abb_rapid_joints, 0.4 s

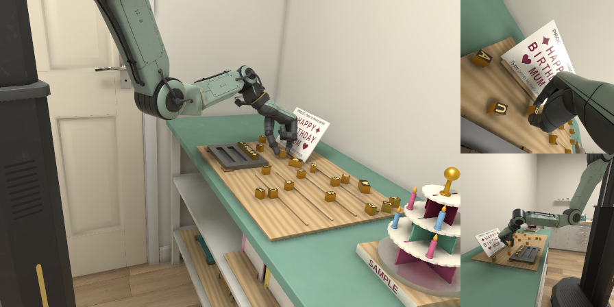R joints -7 17 80 -40 -76 29, 654 -69 45, -16 -37 -91, 88 -47 3, 7, tips 20 37 148, 21 73 150, 8 52 84, -13 49 74. Torso joints 716. Base. Camera -246 -674 452, 68 63 -38, 70 -71 6
MoveAbsJ [-6.7,17.0,80.5,-39.7,-76.4,29.0], vmax, fine, tool0;
g_MoveTo 6.8;
Set_thumb [19.8,36.8,148.4];
Set_index [21.2,73.1,150.0];
Set_middle [7.8,52.3,84.3];
Set_ring [-13.4,48.6,74.2];
Set_torso [715.6];
Set_base [0.0,0.0,0.0];

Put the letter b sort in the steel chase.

MoveAbsJ [-9.7,10.6,95.4,-40.7,-82.5,25.5], vmax, fine, tool0;
g_MoveTo 0.0;
Set_thumb [20.7,46.0,146.1];
Set_index [22.2,64.1,147.0];
Set_middle [7.9,52.1,77.9];
Set_ring [-13.4,49.8,69.5];
Set_base [0.1,0.0,0.0];
